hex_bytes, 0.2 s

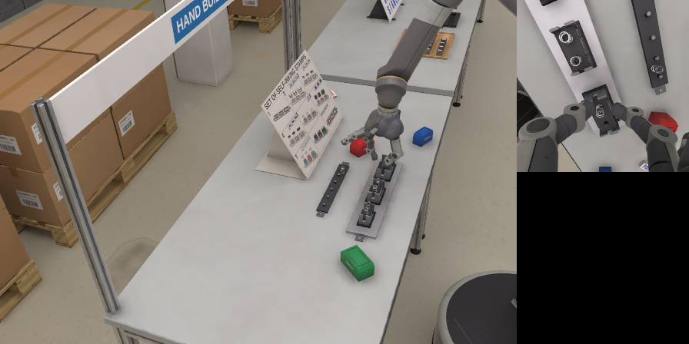R 313 1070 1449, -4 100 6, -68 -7 73, 23, tips 0 -24 176, 30 124 157, 0 22 178, -30 125 157. Base. Camera 2028, -4 60 80, 100 7 0

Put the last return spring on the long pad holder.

97C9B981C7FE7EF98AD948008008008008107F3800800800800800800800800800
